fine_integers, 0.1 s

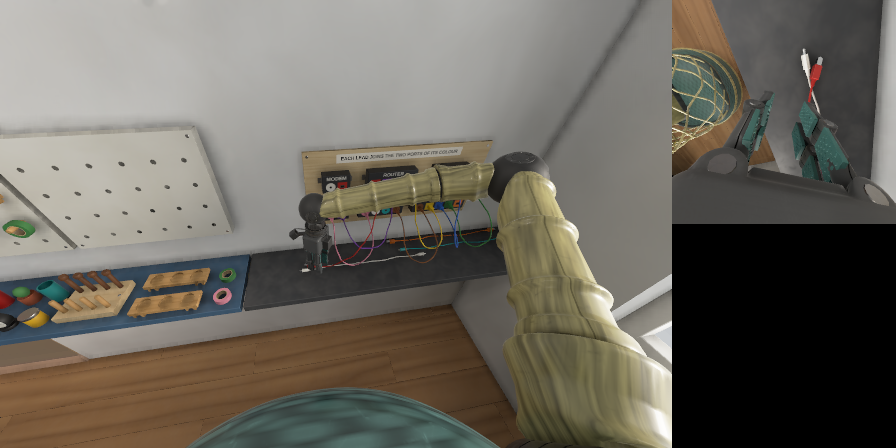R 645 -15 827, 0 0 -100, 86 -50 0, 36. Base. Camera 134 -11 1433, 76 -10 -65, -13 -99 0
64467,-1486,82741,-27205,-15605,7,3604,0,0,0

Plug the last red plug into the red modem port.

67459,-641,78916,-26917,-16149,-47,3782,-18,0,-2
